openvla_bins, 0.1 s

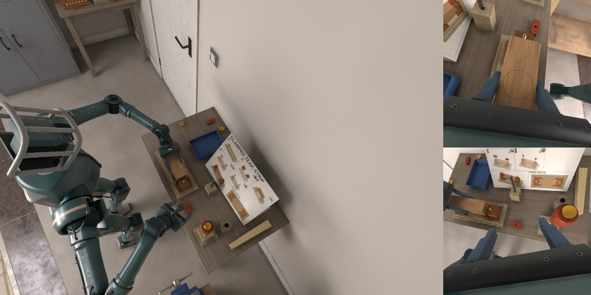R -175 273 1071, 29 -6 95, 78 59 -20, 80. L -260 94 1373, 25 86 44, -86 40 -30, 60. Base. Camera 2189, 10 -46 -88

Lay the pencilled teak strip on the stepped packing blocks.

128 128 128 128 128 128 185 128 129 129 127 129 127 116 128 128 128
